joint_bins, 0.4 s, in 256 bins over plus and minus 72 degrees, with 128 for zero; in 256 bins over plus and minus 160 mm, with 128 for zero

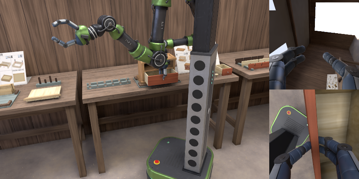R joints -38 -34 120 31 -88 86, 187 -94 899, 10 -12 -99, 64 -75 16, 7, tips 0 -13 144, 12 12 146, -12 12 146. L joints 55 0 135 0 -71 0, 390 664 1354, 56 79 26, 15 21 -97, 40, tips 0 29 145, 12 -28 147, -12 -28 147. Torso joints 780. Base. Camera -351 1331 1489, 44 -80 -41, -88 -46 -5

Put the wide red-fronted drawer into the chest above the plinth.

144 130 127 127 119 115 0 128 113 135 128 147 139 128 148 141 128 128 128 128 128 128 81 128 128 128 128 128 128 128 128 128 128 128 128 128
